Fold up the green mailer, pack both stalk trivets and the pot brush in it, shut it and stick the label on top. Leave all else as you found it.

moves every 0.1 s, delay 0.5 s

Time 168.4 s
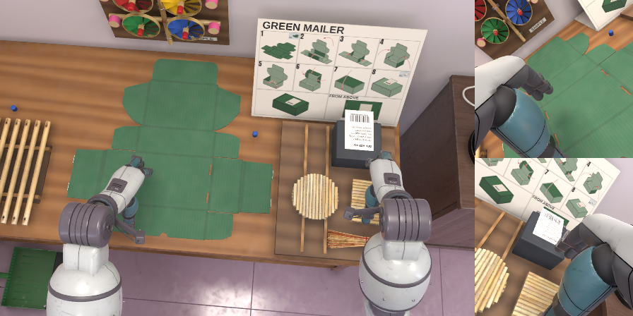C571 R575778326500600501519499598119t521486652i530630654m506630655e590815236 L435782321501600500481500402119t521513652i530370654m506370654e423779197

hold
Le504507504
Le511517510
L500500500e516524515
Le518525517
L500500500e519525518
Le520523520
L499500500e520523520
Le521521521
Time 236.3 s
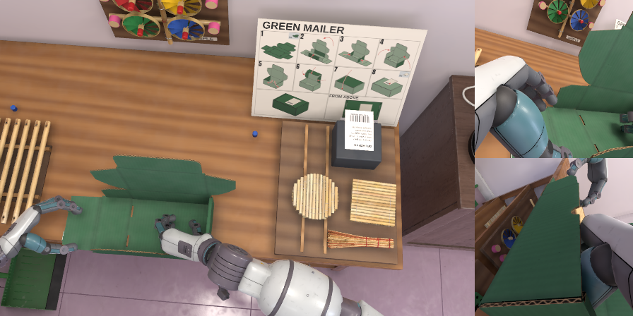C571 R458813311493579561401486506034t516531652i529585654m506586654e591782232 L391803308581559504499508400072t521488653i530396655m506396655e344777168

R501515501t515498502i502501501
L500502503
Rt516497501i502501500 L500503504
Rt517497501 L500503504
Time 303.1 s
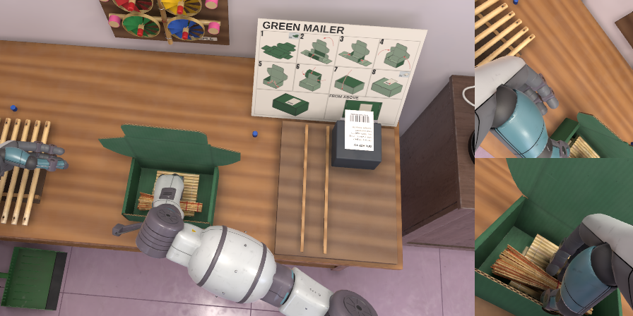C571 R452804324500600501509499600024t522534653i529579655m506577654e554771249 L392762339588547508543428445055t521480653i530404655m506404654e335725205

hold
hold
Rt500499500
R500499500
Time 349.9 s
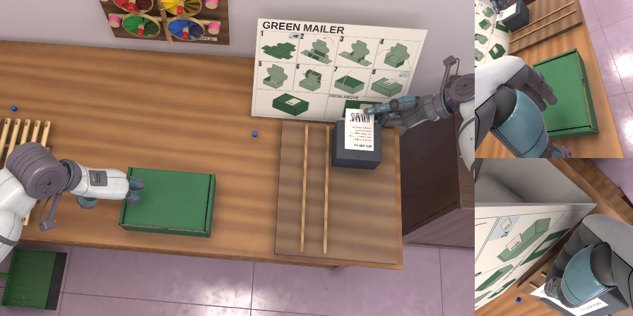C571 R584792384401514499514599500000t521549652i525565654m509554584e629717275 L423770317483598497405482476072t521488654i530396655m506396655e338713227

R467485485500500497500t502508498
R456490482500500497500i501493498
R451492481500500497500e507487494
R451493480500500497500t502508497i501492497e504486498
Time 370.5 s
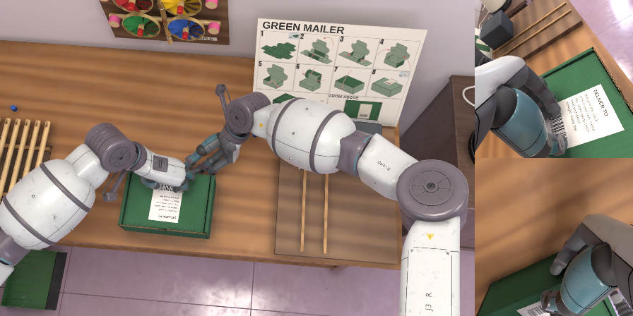C571 R466797346418538457541591502015t521533653i523583655m509554593e582705302 L451794332488599501401488498033t521469653i530416655m506415655e358735252

R537481499t500488500i500510500 L465476483t501511500i501500500m500494500
R539480500t500488500i500511500 L462478482t501512500i501496500m500491500
R540480500t500489500i500510500 L462478483t500511500i500492500m500490500
R541481500e530486487 L462478482t500511500i500490500m500489500
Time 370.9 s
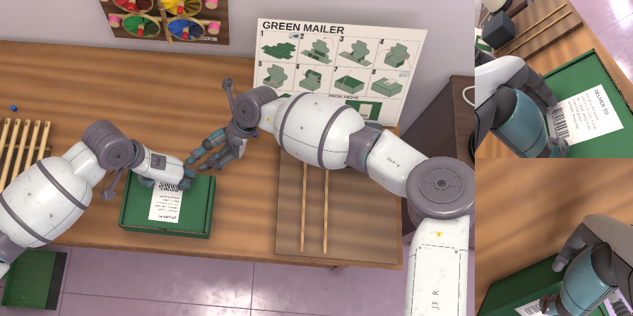C571 R472792348418538457541591502027t521526653i522592654m509554593e587701301 L450789333486599501401486497058t521477653i529396655m506401655e356732251

R541481499e529485486 L462477482i500493500m500493500
R541480499t500499500 L462478482
R537482498 L464479484
R524488499 L478487490
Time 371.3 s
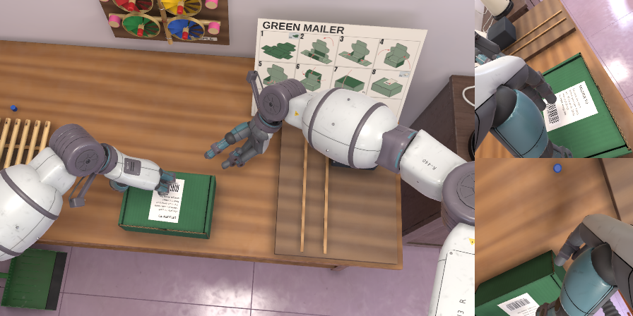C571 R489783348418538458541591502051t521509653i521607654m509554593e603694296 L434778325486599502401486497082t522493653i530390654m506391654e345721238

L492496497
R500502501
L500502502
hold
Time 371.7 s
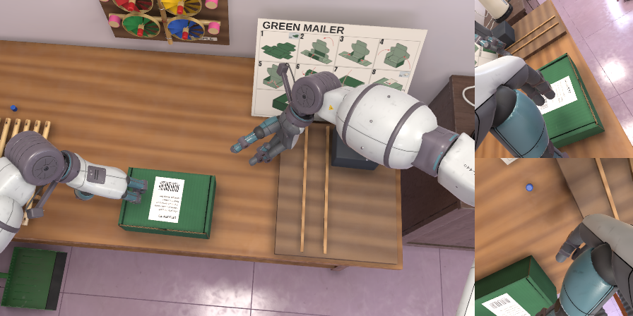C571 R504775348418538458541591502058t521504653i521611654m509554593e612689291 L420769318486599502401486497099t521502653i530382654m506383654e339713229

hold
hold
hold
hold
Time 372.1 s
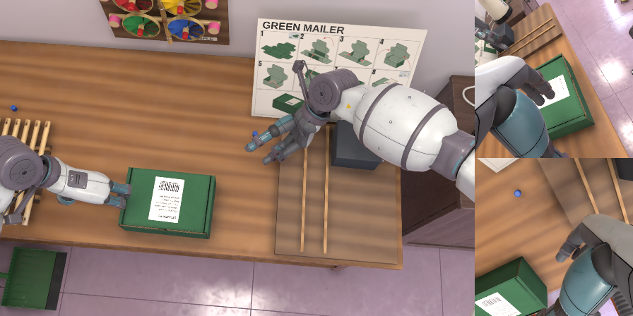C571 R510772348418537457541591502058t521504653i521611654m509554593e617688289 L415766316486599502401486497099t521502653i530382654m506383654e336710224

hold
hold
hold
hold
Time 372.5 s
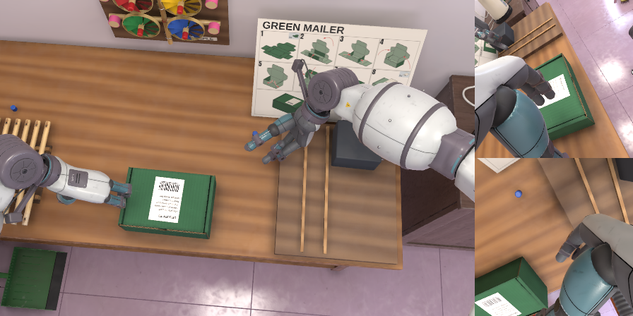C571 R510772348418537457541591502058t521504653i521611654m509554593e616688289 L415766316486599502401486497099t521502653i530382654m506383654e336710224

hold
hold
hold
hold
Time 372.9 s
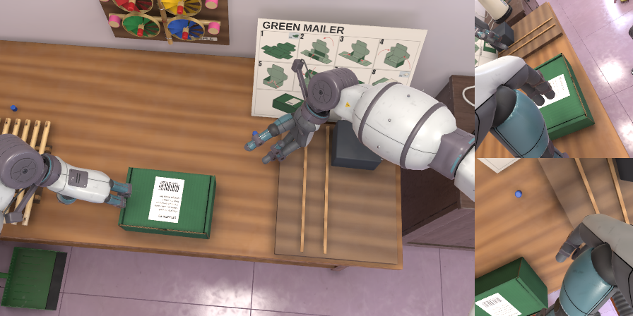C571 R510772348418537457541591502058t521504653i521611654m509554593e616688289 L415766316486599502401486497099t521502653i530382654m506383654e336710224

hold
hold
hold
hold
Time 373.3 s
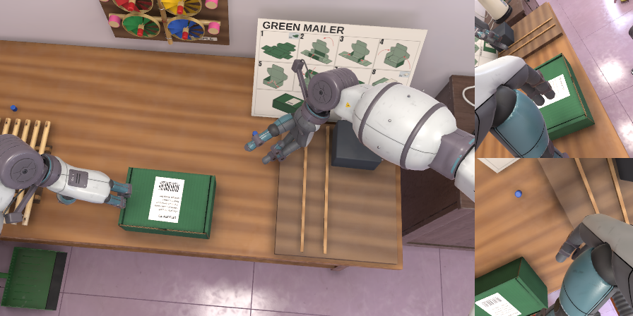C571 R510772348418537457541591502058t521504653i521611654m509554593e616688289 L415766316486599502401486497099t521502653i530382654m506383654e336710224

hold
hold
hold
hold
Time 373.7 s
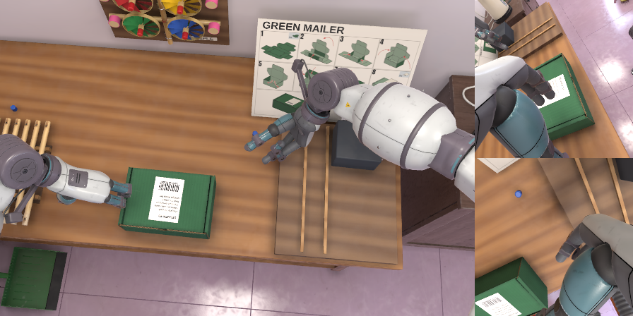C571 R510772348418537457541591502058t521504653i521611654m509554593e616688289 L415766316486599502401486497099t521502653i530382654m506383654e336710224

done
